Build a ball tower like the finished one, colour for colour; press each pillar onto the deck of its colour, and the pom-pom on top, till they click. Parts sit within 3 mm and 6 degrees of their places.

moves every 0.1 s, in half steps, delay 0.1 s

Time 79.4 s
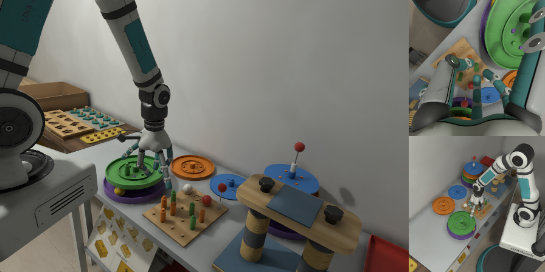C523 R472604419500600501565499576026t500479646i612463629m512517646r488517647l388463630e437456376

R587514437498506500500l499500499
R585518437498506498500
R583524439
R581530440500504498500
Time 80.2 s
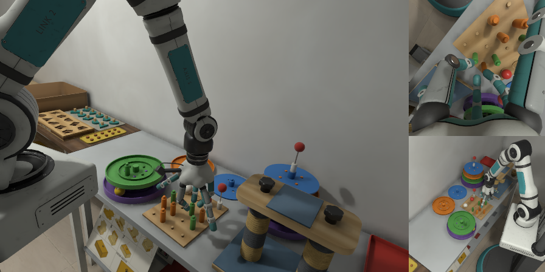C523 R502617397500600501569499573026t500479646i612463630m512517646r488517647l387463629e459465373

R502514496
hold
R500498500
hold
hold
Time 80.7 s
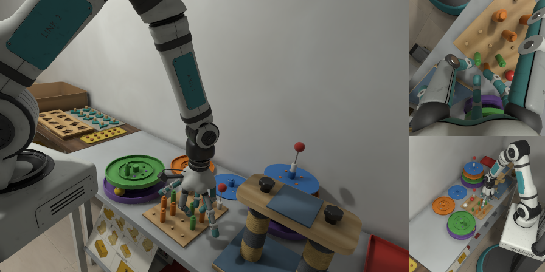C523 R503618396500600501569499573026t500479646i612463630m512517646r488517647l387463629e460466373

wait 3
R498498500
R496498500
hold
hold
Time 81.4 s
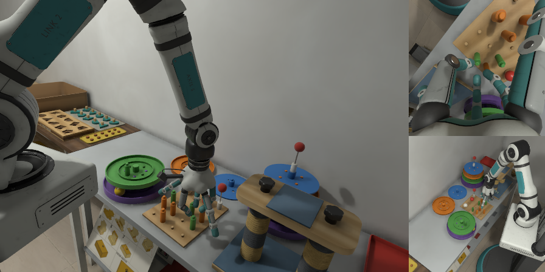C523 R502618397500600501569499573026t500479646i612463630m512517646r488517647l387463629e460466373

hold
R498520500
R498542500498500500500
R498544500
R500532500t500501501m500499501r501498500
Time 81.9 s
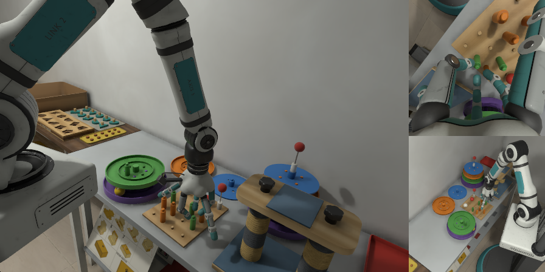C523 R502624397500600500569500573026t500479646i612463630m512517646r488517647l387463629e465470376

R498518498t500504501m498497501r503495500
R498510498t500505500m497496500
Rt500506499m496495499r503496499
Rt500505498m497496498r502497498l501500501
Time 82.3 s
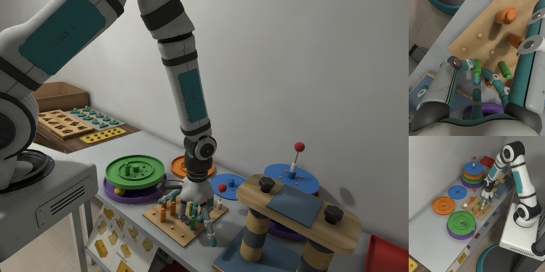C523 R502628397500600500569500573018t500483647i612463630m510515647r490513647l387463629e467472377

Rt500511494i498501502m494492495r506491495l505501504
Rt500515491i494502505m493489493r508488492l506502505
Ri493502506l506502505
Ri494502505l506502505
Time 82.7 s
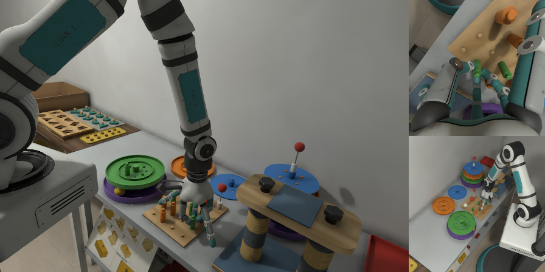C523 R502628397500600500569500573013t500486646i609465633m509512646r492512646l392465633e467472377

Ri494502505m493491494l506502505
Ri494502505m492490493l506502504
Rt500515491i494502504r508488492l506502504
R498490498i497501502l506502504
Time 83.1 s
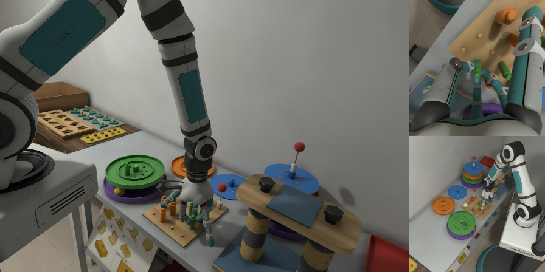C523 R502628397500600500569500573013t500486646i602467639m508512646r492512646l399467639e467472377

R498478500l507502504
R491458505t500516490i497501502m492489492l507502504
R483442512r509487491l506502503
R463434530m491489492l505502502
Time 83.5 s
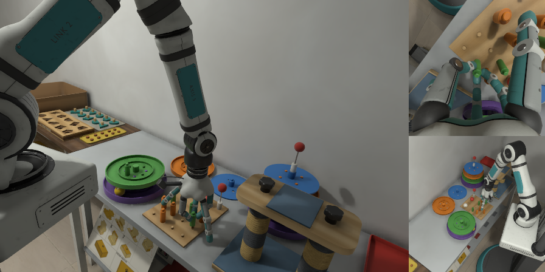C523 R501622398500600500569500573013t500486646i598468641m508512646r492512646l407469643e460467375

R445438548t500517490m491488492
R431448559t500518489m490487491r510486490
R427458563500498502500
R424466566
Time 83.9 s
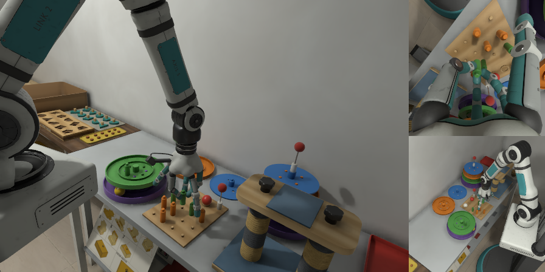C523 R489610409501600499568500573012t500486646i596469642m508512646r492512646l411471645e446459376

R424474568502498500500
R422478568502498500500t500517489m491488491
R422482568502498502500
R422486568502498502500t500516490r509487491
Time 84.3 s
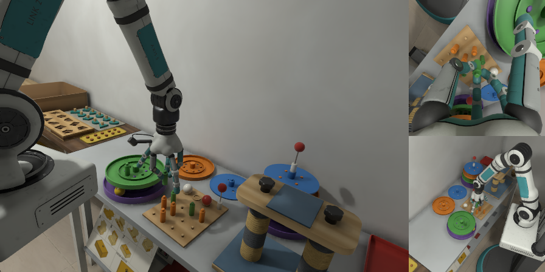C523 R472604424501600499567500574012t500486646i596469642m508512646r492512646l411471645e436457379

R422490568
R422494570502498502500
R422498570502496502500
R422504568
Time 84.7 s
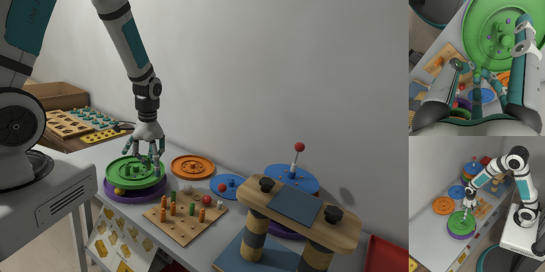C523 R456603439501600500566500575012t500486646i596469642m508512646r492512646l411471645e429458385

R424510566
R433520559
R447528547
R471530527
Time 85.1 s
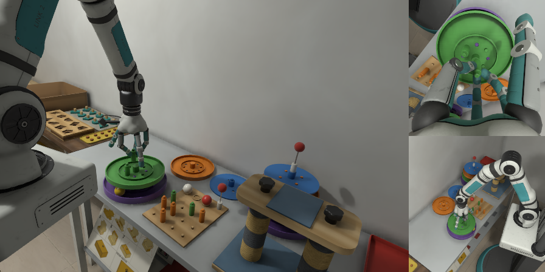C523 R440606453501600500566500575012t500486646i596469642m508512646r492512646l411471645e425462395

R489524509
R500512500
hold
hold
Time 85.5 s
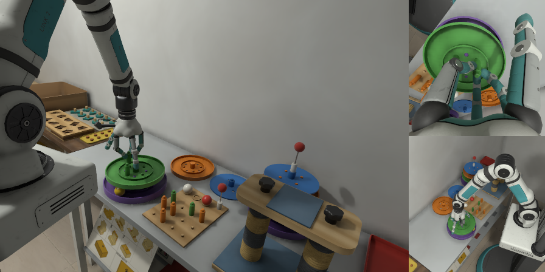C523 R437610456500600500566500576012t500486646i596469642m508512646r492512646l411471645e425464398

hold
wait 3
R502498496
hold
hold
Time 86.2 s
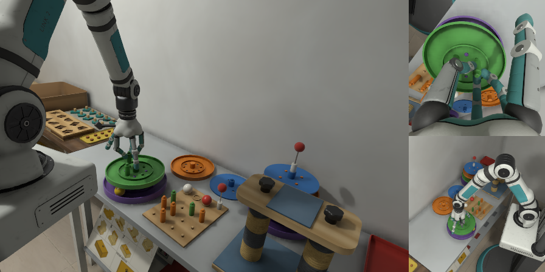C523 R438610456500600500566500576012t500486646i596469642m508512646r492512646l411471645e425464398

hold
R502508496
R504516496
R502518496
R500516496
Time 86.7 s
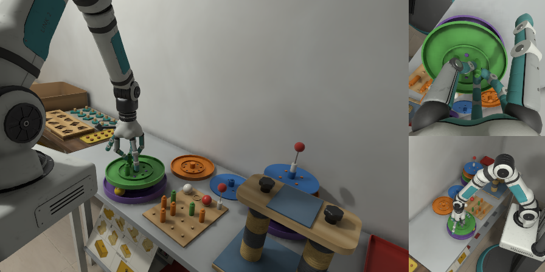C523 R438613456500600500566500575012t500486646i596469642m508512646r492512646l411471645e426466400

R500518496
R502520496
R503524494
R503528494t500518488m491487491r510486490
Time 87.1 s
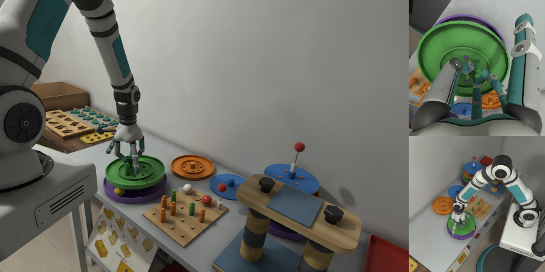C523 R438615456500600501566499575012t500486645i596469642m508511645r492511645l411471645e426467402

R503528494t500521486m489485489r511484488
Rt500524483m487483487r513482486
R503518494t500526481m486481485r514480484
R503508494t500527481r515480484
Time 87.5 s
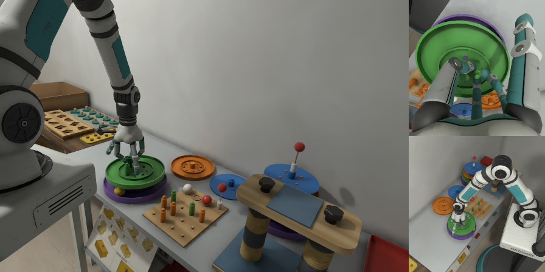C523 R438616456500600501566499575011t500486645i596469642m508511644r492511645l411471645e426467402

R500500496498498500500t500527480m486481484
R500492496r515479483
R500490496
hold
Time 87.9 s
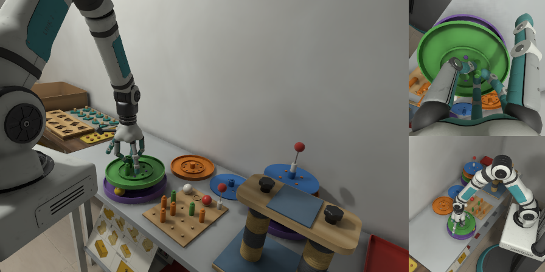C523 R438615456500600500565500576011t500486645i596469642m508511645r492511645l411471645e426467401

hold
hold
hold
R502500498t500515491m492489493r508489492
R502502498t500499500m500499500r500499500
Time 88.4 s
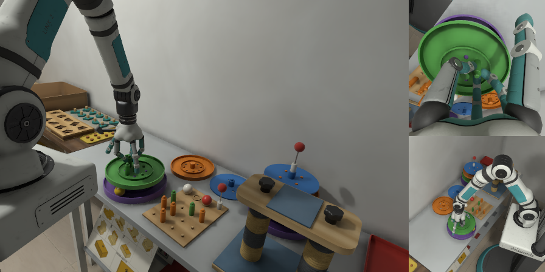C523 R438615455500600500565500576012t500486645i596469642m508511645r492511645l411471645e426466401

R500502498m500501500r500501500
Rm500501499
Rt500501499m500501499r500501499
R502498496t500500499i501500499r499501499l498499499
R502490496t500496500m502503500r497504500
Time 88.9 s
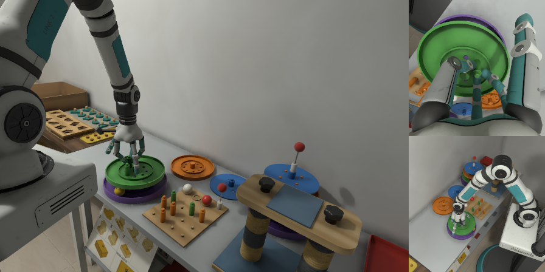C523 R438615455500600500565500576017t500484645i596469642m510513645r491513645l411471645e426467401

R502478496t500496500m503504500
R509464493t500497500m502503500r498502500
R522456484t500498501i508497495m502502501r498502501l490497495
R546460467500502500500t500498501i511496492l484495491
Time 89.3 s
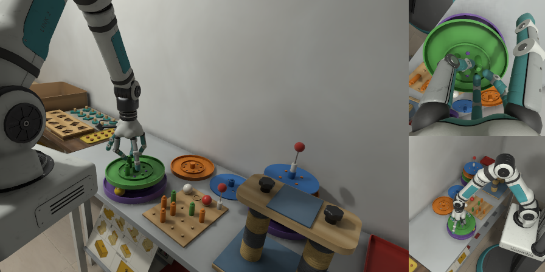C523 R440608454500600500565500576025t500480645i599468640m512517645r488516646l407470643e426463396

R570468451t500499501i513496489m501501501r500500501l480494486
R583478443r500501501
R585488441500502500500t500507497i506498495m497496498r504495497l495498495
R587496441t500501500i505498495m500500501r501499500l497499497
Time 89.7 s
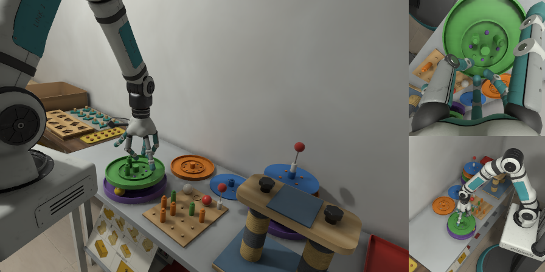C523 R456604443500600501566500575024t500480646i608465633m512517646r488516646l390464632e431459387

R587502439498502498500t500501500m499500500r501498499
R587506439498502498500t500509496i501500499m495493496r505493496l498500499
R587508439500502500500t500499501i504499496m500500501r499501501l496499497
R587512439500504500500t500502499i504499497m499498499r501498499l498499498
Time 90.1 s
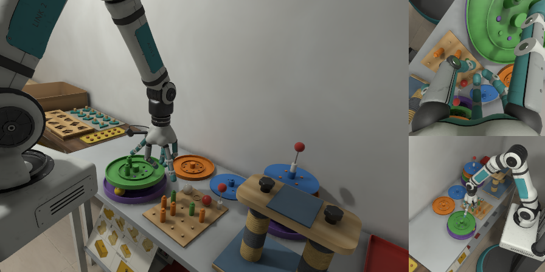C523 R475605430500600500567500574014t500486644i608465633m509513644r491512644l389464631e440459382

R585518441t500503499m498497499r502497499l500500499
R585524443498502498500t500503499i502499498m498498499r502498499
R580530444t500496501i501500499m501502501r498503501l497499498
R568536451t500491503i501500499m504505503r495506503l498499498
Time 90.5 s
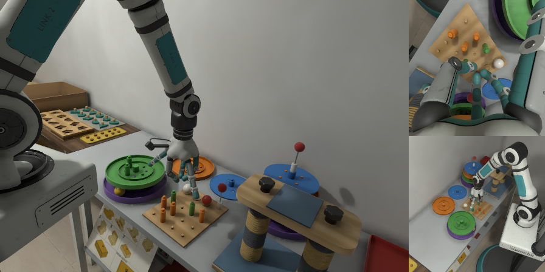C523 R493610417500600500568500573013t500486644i611464630m509512644r492512644l391465633e451463380

R552540461500502498500m504505503r496506503l496499496
R531536477
R513526489m501502500
R502512496r499501500
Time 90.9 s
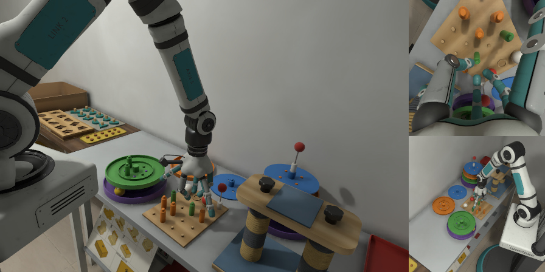C523 R501618412500600500569500572026t500479646i612464630m512517647r488517647l388464629e459468381

hold
hold
hold
hold
hold
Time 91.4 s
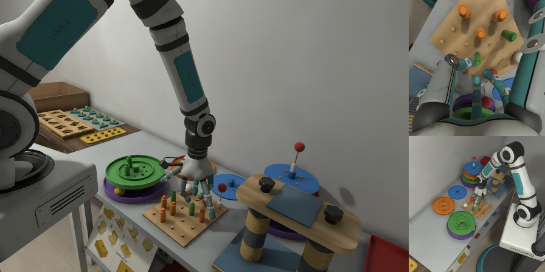C523 R501618412500600500569500572027t500478646i612464630m513518646r487518647l387464629e459468381

hold
R498500498
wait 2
R498498500
hold
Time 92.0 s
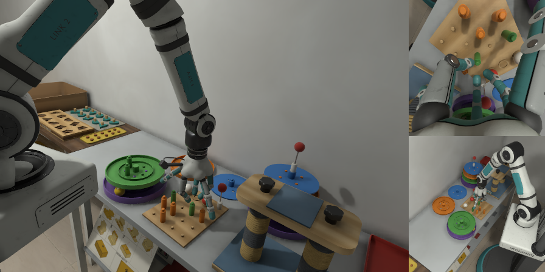C523 R501619412500600500569500572027t500479646i612464630m513518646r487518647l387464629e459468381

R498502498
R498520498
R498538498
R500540500
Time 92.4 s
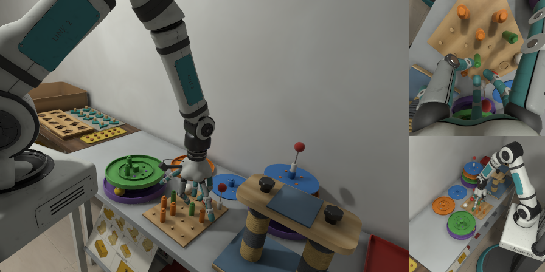C523 R501623412500600500569500572027t500479646i612464630m513518646r487518647l387464629e461471383

R500532500t500501500m499499500r501498500
R500520498t500504500m498496500r503496500
R498510498t500504500r503496500
R498504498t500504500m497496500r503495500
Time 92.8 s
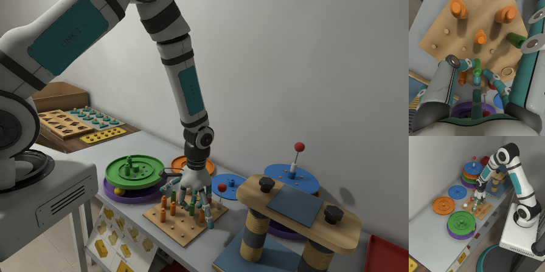C523 R501628412500600500569500572021t500482646i612464630m511515647r489515647l387464629e464474385

Rt500503500m498498500r501498499
Rt500507496i499500501m496494496r505494496l502500502
Rt500517490i494502505m491487491r510487491l505501504
Rt500524484m487482486r514481486l506502505
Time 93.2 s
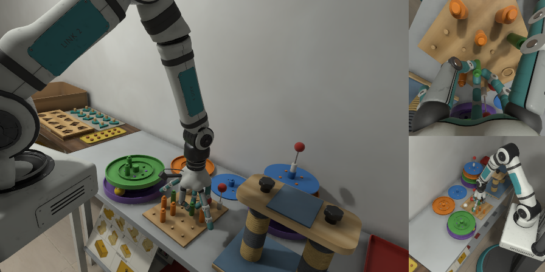C523 R501628412500600500569500572013t500485645i611464631m509512645r492512646l389464631e464474385

Rt500525482i494502505m485481485r514480484l506502505
Ri494502505m485481484l506502505
Ri494502505m486482485l506502505
R500496498t500523483i494502504l506502504
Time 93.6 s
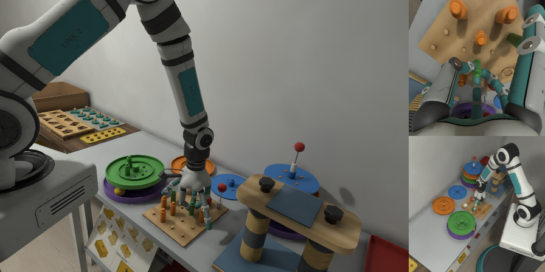C523 R501628412500600500569500572012t500486645i603467637m509511645r492511646l397466637e464474385

R500488498i494502504l506502504
R498476500i494502504l507502504
R489452505i494502504l507502504
R479432512l507502504
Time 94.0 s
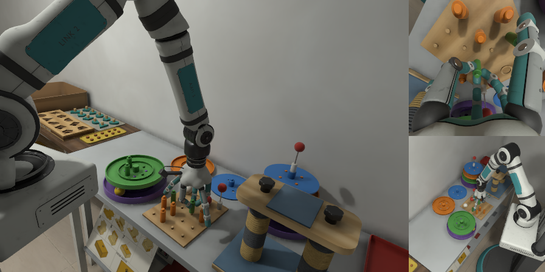C523 R500623413500600500569500572012t500486645i596469642m509511645r492511646l404469642e461471383

R459426526500498500500i498500501l506502503
R437432540
R422444550500496500500
R414458553500496502500
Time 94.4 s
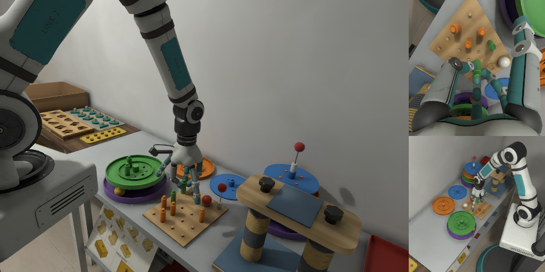C523 R488609421501600500568499574012t500486645i594469643m509511645r492511646l410471645e447462381

R409470557500496502500i499501500
R407480558
R407490558502498500500i498501501
R409500557502496502500i497501501
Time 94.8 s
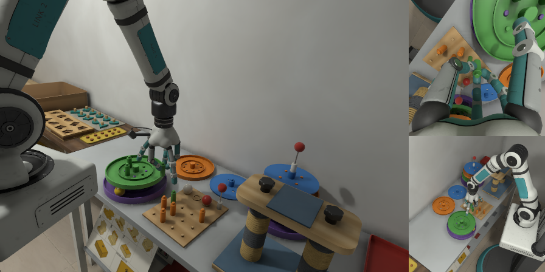C523 R468604434501600500566500575012t500486645i592470644m509511645r492511646l410471645e436459384

R418512552
R431524545
R457528528
R481524512
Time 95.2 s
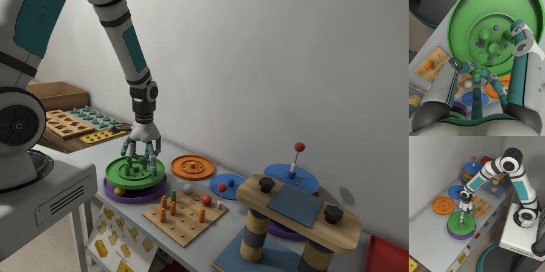C523 R454609444500600500565500576012t500486645i590471645m509511645r492511646l410471645e432461391

hold
R500502498
hold
R500500498
hold
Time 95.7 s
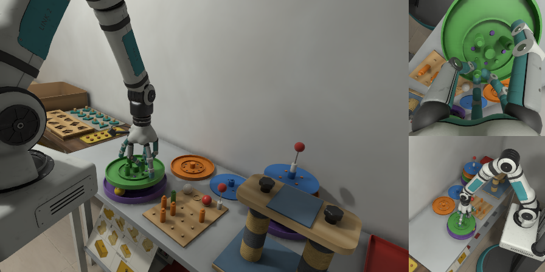C523 R453610444500600500565500576012t500486645i590471645m509511645r492511646l410471645e432462392

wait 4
R502498496i499500500m485482485r513480484
hold
hold
hold
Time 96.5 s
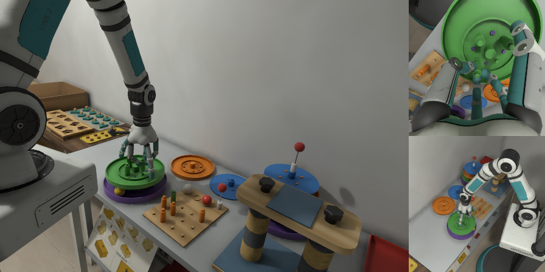C523 R453610444500600500565500576012t500486645i588471645m508511645r492511646l410471645e432462392

R502508496
R502516496
R502518496
R500516498
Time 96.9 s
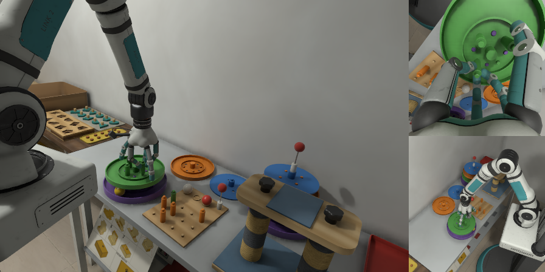C523 R453613444500600500565500576012t500486645i589471645m508511645r492511646l410471645e433464394

R500518498
R500522498
R500524498
R498530498t500525482m486480484r515480483
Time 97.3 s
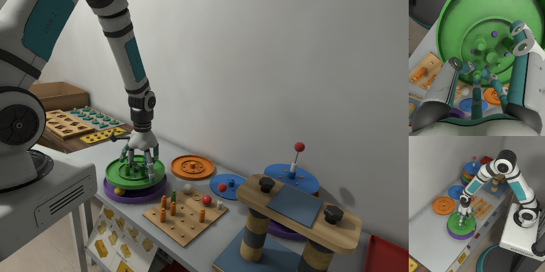C523 R453616444500600501565500576011t500486644i589471645m508511644r492510645l410471645e434465397

R498528498
R500526498498500500500
R500518496
R500508496
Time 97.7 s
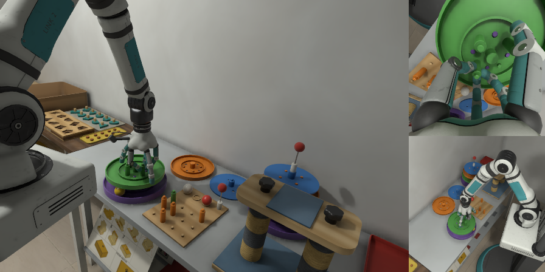C523 R453616444501600501565499576011t500486644i589471645m508511644r492510644l410471645e434465397

R500500496
R502492496
R502492496
hold
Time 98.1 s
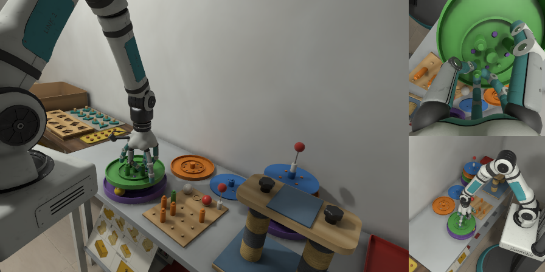C523 R453615444500600500565500576011t500486645i589471645m509511645r492511645l410471645e433465396

R502494496
hold
Rt500526481m485480483r514479483
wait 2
R502498496t500514491m492489492r508489492
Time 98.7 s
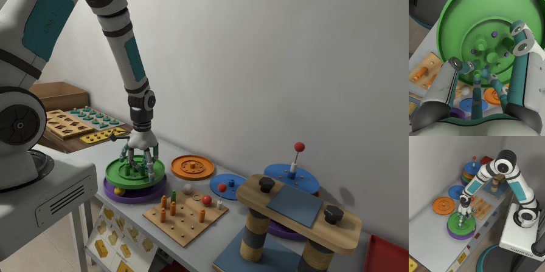C523 R453615444500600500565500576011t500486645i589471645m509511645r492511645l410471645e433465396

R502500496t500501500m500499500r501500500
Rt500499500m500501500r500501500
Rm500501500
Rt500500499r500500499
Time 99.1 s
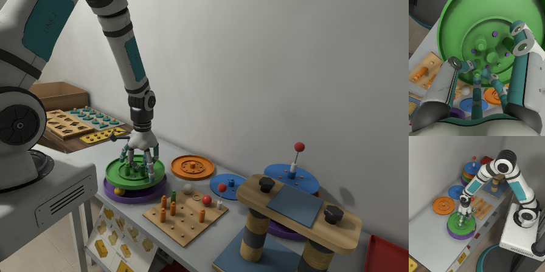C523 R453615444500600500565500576016t500484645i589471645m510513646r492512646l410471645e433465396

Rt500499499i502499499m500501499r499501499l499500499
R500490498t500496500i503499499m502504500r496504500l497499499
R502480498t500496499m503504499
R507464495500498500500t500497500i505498497m502503500l494498497
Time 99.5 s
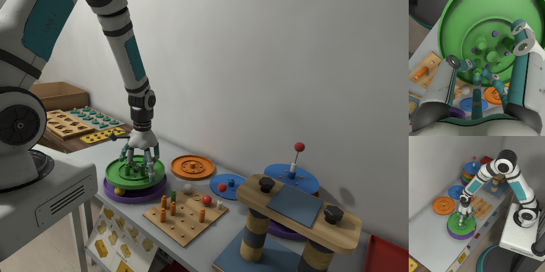C523 R453613444500600500565500576022t500480645i591470644m512515645r489515645l407470644e433464394

R513454489500494500500t500498501i512496493m501502501r498503501l488496493
R530454479500486500500t500498502i516495490m501502501l487496491
R549466471500476500500i517495488m500501501r500500501l485495488
R562482466500470500500t500502501m498498501r501498501
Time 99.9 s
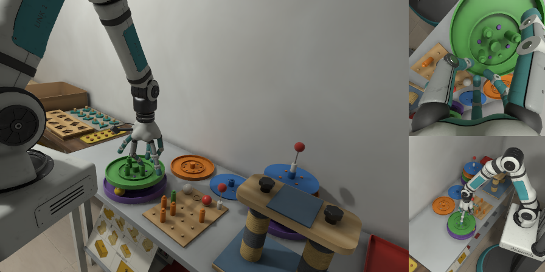C523 R460604440500600500557500582028t500478646i607465634m513518646r487518646l395466636e433459386

R564496463500466500500t500507497i504499497m496495498r503495498l493498494
R562506462500466500500t500501500i502499498m500499500r501499500l495498495
R560516462500466500500t500498500m501502500r499502500
R560524464500466498500t500496502l497499497
